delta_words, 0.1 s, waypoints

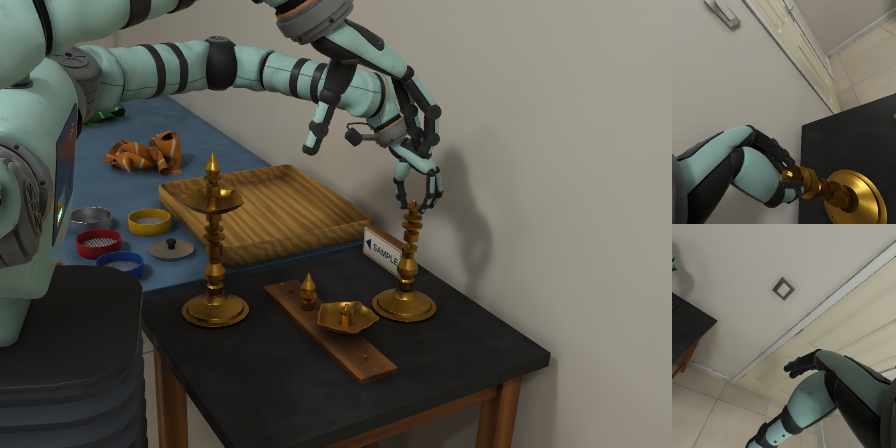R 38 211 663, 0 100 0, 98 0 18, 81, tips 13 -10 103, 18 89 104, 3 90 105. L 158 499 1238, 1 100 0, -93 1 36, 19, tips 13 -21 104, 18 -52 106, 3 -52 105. Base. Camera 701, 2 40 92, 100 -5 0

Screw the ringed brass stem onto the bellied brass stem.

R right 0t500500500 L left 1 up 2 near 1 close 15t502484496i500512496m500504498
